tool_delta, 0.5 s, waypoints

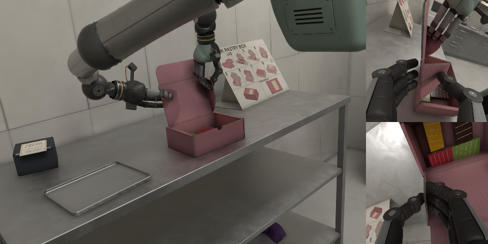R 68 229 1196, 0 98 21, -93 7 -37, 0, tips 0 -10 145, 23 5 146, 0 6 146, -23 5 147. L -89 244 1108, 80 33 50, 59 -27 -76, 34, tips 0 28 145, 23 -25 146, 0 -24 147, -23 -24 147. Base. Camera 1214, -3 29 96, 99 10 0

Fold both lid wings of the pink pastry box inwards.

R500500500t500515492i500493496m500493497r500489495 L509497527500500500492t500501500i500509500m500509500r500509500 B500500500
